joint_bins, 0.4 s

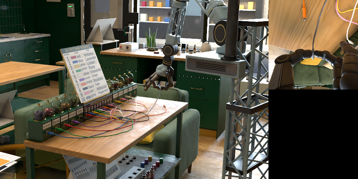R joints 23 49 6 121 -30 -4 -34, 635 -151 974, 26 3 -97, 68 70 20, 3, tips 0 -15 157, 30 94 177, 0 12 160, -30 98 175. Torso joints 751. Base. Camera -1014 1937 1569, 65 -73 -22, -74 -67 2

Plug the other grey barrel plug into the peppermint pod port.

177 146 184 110 91 157 94 0 128 130 128 128 128 128 128 127 128 128 128 128 128 128 128 128
